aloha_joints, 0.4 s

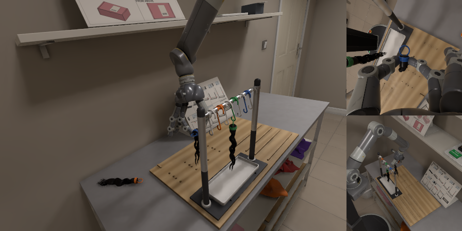R joints 3 49 -7 93 5 68 -48, 577 -9 243, -24 29 -93, 97 10 -22, 16, tips 0 -21 176, 30 99 175, 0 18 178, -30 104 173. Torso joints 990. Base. Camera 314 541 588, 49 -76 -42, -86 -49 -12
[0.057, 0.849, -0.128, 1.626, 0.085, 1.193, -0.829, 0.11, 0.000, -0.021, 0.176, 0.030, 0.099, 0.175, 0.000, 0.018, 0.178, -0.030, 0.104, 0.173, 0.990, 0.000, 0.000, 0.000]

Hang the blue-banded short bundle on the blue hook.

[0.342, 0.919, 0.001, 1.492, -0.226, 1.567, -1.610, 0.01, 0.000, -0.014, 0.174, 0.030, 0.099, 0.175, 0.000, 0.008, 0.174, -0.030, 0.108, 0.169, 0.990, 0.000, 0.000, 0.000]
